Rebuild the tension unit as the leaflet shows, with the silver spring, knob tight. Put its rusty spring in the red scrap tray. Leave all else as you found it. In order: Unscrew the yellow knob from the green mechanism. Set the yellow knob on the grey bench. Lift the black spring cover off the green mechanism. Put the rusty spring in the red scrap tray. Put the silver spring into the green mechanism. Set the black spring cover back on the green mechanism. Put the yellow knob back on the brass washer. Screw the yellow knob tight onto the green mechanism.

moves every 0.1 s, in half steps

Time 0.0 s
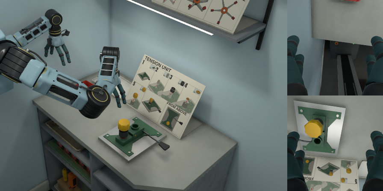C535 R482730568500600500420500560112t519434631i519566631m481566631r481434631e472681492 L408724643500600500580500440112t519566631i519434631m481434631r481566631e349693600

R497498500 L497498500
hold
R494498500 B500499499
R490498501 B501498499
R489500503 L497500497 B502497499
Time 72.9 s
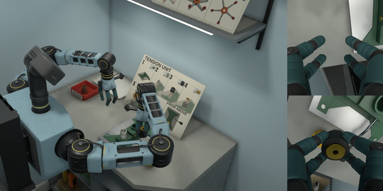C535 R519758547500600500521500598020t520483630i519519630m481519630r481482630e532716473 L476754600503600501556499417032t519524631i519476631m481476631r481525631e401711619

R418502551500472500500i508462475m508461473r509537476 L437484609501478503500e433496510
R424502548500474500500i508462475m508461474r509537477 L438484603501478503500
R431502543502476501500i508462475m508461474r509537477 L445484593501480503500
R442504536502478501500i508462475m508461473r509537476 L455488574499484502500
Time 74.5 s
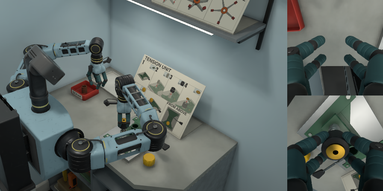C535 R498759561500600501494499600020t520483630i519519630m481519630r481482630e527716491 L460750626500600500570500428032t519524631i519476631m481476631r481525631e386711621

Ri508462475m508461473r509537476
R501500496i508462475m508461473r509537476
Ri508462475m508461473r509537476
Ri508462475m508461473r509537476
Ri509462475m508461473r509537476
Ri509462475m508461473r509537476
Ri509462475m508461473r509537476
R499502497i509462475m508461473r509537476
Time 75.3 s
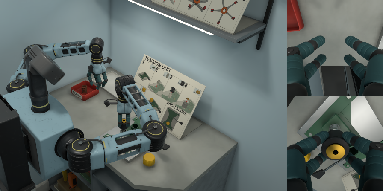C535 R498759560500600501494499600020t520483630i519519630m481519630r481482630e527716490 L461750626500600500570500428032t519524631i519476631m481476631r481525631e386711621

R499508497i509462475m508461473r509537476
R501514496i509462475m508461473r509537476
R501524496i509462475m508461473r509537476
R499530497i509462475m508461473r509537476
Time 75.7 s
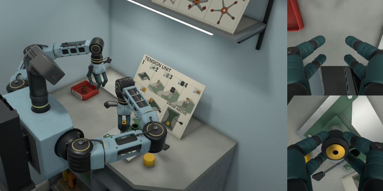C535 R498763560500600500494500600020t520483630i519519630m481519630r481482630e527717490 L461750626500600500570500428032t519524631i519476631m481476631r481525631e386711621

R499532497500500500500i509462475m508461473r509537476
R499530497i509462475m508461474r509537477
R499526497i509462475m508461474r509537477
R499522497i509462475m508461473r509537476
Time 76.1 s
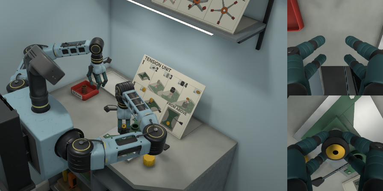C535 R498768560500600500494500600020t520483630i519519630m481519630r481482630e527720490 L461750626500600500570500428032t519524631i519476631m481476631r481525631e386711621

R501518498i509462475m508461473r509537476
R499516497i509462475m508461473r509537476
R499514497i509462475m508461473r509537476
R499512497i509462475m508461473r509537476
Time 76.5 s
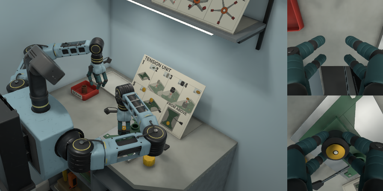C535 R498771560500600500494500600020t520483630i519519630m481519630r481482630e527721490 L461750626500600500570500428032t519524631i519476631m481476631r481525631e386711621

R499508497i509462475m508461473r509537476
R499506497i509462475m508461473r509537476
Ri509462475m508461474r509537477
Ri509462475m508461474r509537477
Ri509462475m509461474r509537477
Ri509462475m509461474r509537477
Ri509462475m509461474r509537477
Rt498521490i506466480m506465479r506533481
Rt499508497i503487495m503486495r503513495
Rt500499500i500501500m500501500r500499500
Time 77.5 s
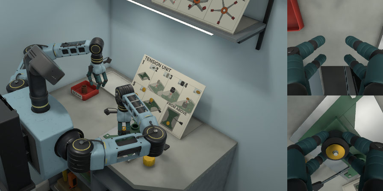C535 R498772560500600500494500600020t520483630i519519630m481519630r481482630e527722489 L461750626500600500570500428032t519524631i519476631m481476631r481525631e386711621

Rt499497500i500503500m500503500r500497500
Rt499495500i500504500m500505500r500496500
Rt499492500i500506500m500507500r500493500
Rt499491501i500507501m500508501r500492501
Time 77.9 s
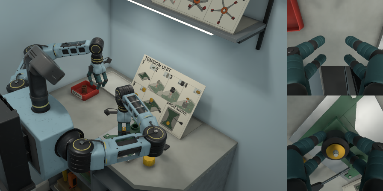C535 R498772560500600500494500600028t519478630i519523630m481523630r481478630e527722489 L461750626500600500570500428032t519524631i519476631m481476631r481525631e386711621

Rt499494501m500505501r500494501
Rt499494501i500506501m500505501r500494501
R499494497t500491500i500509500m500509500r500491500
R499486497i500508500m500508500
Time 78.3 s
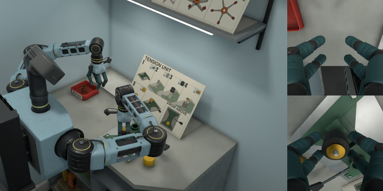C535 R498772560500600500494500600047t518468631i519531631m481531631r481469631e527722489 L461750626500600500570500428032t519524631i519476631m481476631r481525631e386711621

R499470497
R499456497
R508446488500502500500r500498500
R520446477500506500500
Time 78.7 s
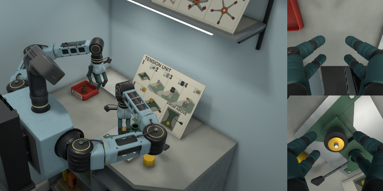C535 R498767560500600500494500600057t519463631i519537631m481536631r481464631e528719489 L461750626500600500570500428032t519524631i519476631m481476631r481525631e386711621

R539460459500512500500
R558478442500518500500
R572500428500524500500
R579518421498526499500
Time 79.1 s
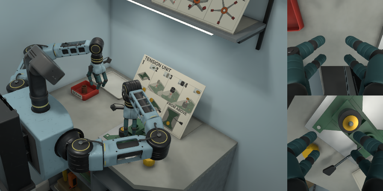C535 R507761551500600501504499600058t519463631i519537631m481537631r481463631e531717479 L461750626500600500570500428032t519524631i519476631m481476631r481525631e386711621

R581534419497528501500
R579546421497528501500
R572550428500526500500
R563546434498522499500
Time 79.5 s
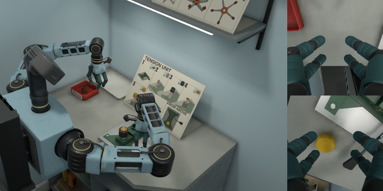C535 R522768538500600501521500598058t519463631i519537631m481537631r481463631e533721462 L461750625500600500570500428032t519524631i519476631m481476631r481525631e386711621

R548534450498518499500
R531524465498512499500
R515512481
hold
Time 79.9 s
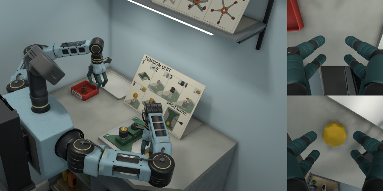C535 R529773531500600500529500596058t519463631i519537631m481537631r481463631e532722454 L461750625500600500570500428032t519524631i519476631m481476631r481525631e386711621

hold
hold
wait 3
R499498502
hold
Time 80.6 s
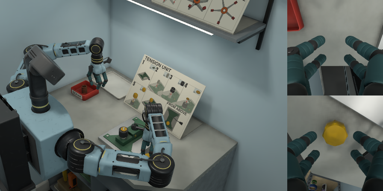C535 R529773531500600500529500596058t519463631i519537631m481537631r481463631e532722454 L461750625500600500570500428032t519524631i519476631m481476631r481525631e386711621

hold
hold
R498506499i500499500m500499500r500501500
R499512497t500505500i500492500m500492500r500508500
R499524497t500501500i500499500m500499500r500501500
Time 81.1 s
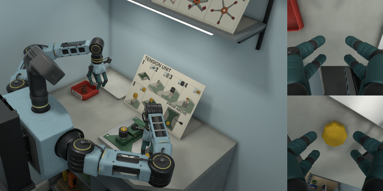C535 R529774531500600500529500596056t519464631i519536631m481535631r481464631e532723454 L461750625500600500570500428032t519524631i519476631m481476631r481525631e386711621

R499532497t500508499i500489499m500489499r500511499
R499540497t500499500i500502500m500502500r500498500
R499544497
R499544497
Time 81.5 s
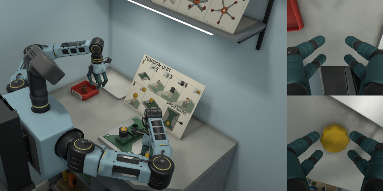C535 R529781531500600500529500596050t519466631i519532631m481532631r481468631e532725454 L461750625500600500570500428032t519524631i519476631m481476631r481525631e386711621

R501538498t500506500i500495500m500495500r500505500
R498528499t500511500i500490500m500491500r500510500
R498518499t500504499i500494499m500494499r500506499
Rt500512497i500480495m500480495r500520495
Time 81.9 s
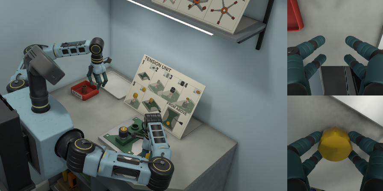C535 R529786531500600500529500596040t519472631i519528631m481528631r481472631e532727454 L461750625500600500570500428032t519524631i519476631m481476631r481525631e386711621

Rt500522492i500466486m500465486r500534486
Rt500529488i500458478m500457478r500543478
Rt500527489i500459479
hold
hold
